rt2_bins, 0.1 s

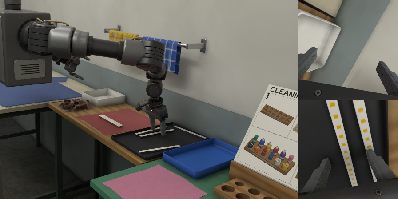R 577 -315 29, 18 0 -98, 5 100 1, 67. L 553 347 197, 86 10 -50, 46 23 85, 110. Base. Camera -409 -1453 598, 61 75 -27, 78 -62 5

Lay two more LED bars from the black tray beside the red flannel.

0 127 128 129 126 129 128 99 128 128 128 128 128 128 0 128 128 128
